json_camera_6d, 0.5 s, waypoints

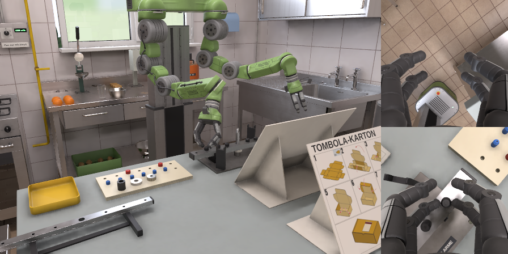R 63 71 1273, -16 97 -18, -94 -9 34, 21, tips 18 -19 146, 18 18 147, -18 19 145, -18 -15 145. L 577 -102 1640, 35 91 23, -18 30 -94, 57, tips 18 37 146, 18 -36 147, -18 -36 147, -18 37 147. Base. Camera 554, -1 -95 -31
{"right": {"position": [0.063, 0.071, 1.273], "rotation": [-0.311, -0.226, -0.923, -0.936, -0.093, 0.338], "gripper": 0.021, "thumb": [0.018, -0.019, 0.146], "index": [0.018, 0.018, 0.147], "middle": [-0.018, 0.019, 0.145], "ring": [-0.018, -0.015, 0.145]}, "left": {"position": [0.577, -0.102, 1.640], "rotation": [0.921, -0.283, -0.267, -0.178, 0.304, -0.936], "gripper": 0.057, "thumb": [0.018, 0.037, 0.146], "index": [0.018, -0.036, 0.147], "middle": [-0.018, -0.036, 0.147], "ring": [-0.018, 0.037, 0.147]}, "base": [0.000, 0.000, 0.000]}

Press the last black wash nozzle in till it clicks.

{"right": {"position": [0.063, 0.058, 1.269], "rotation": [-0.310, -0.227, -0.923, -0.937, -0.094, 0.338], "gripper": 0.029, "thumb": [0.018, -0.022, 0.146], "index": [0.018, 0.022, 0.147], "middle": [-0.018, 0.021, 0.146], "ring": [-0.018, -0.022, 0.146]}, "left": {"position": [0.577, -0.102, 1.641], "rotation": [0.921, -0.283, -0.267, -0.178, 0.304, -0.936], "gripper": 0.058, "thumb": [0.018, 0.037, 0.146], "index": [0.018, -0.036, 0.147], "middle": [-0.018, -0.036, 0.147], "ring": [-0.018, 0.037, 0.147]}, "base": [0.000, 0.000, 0.000]}
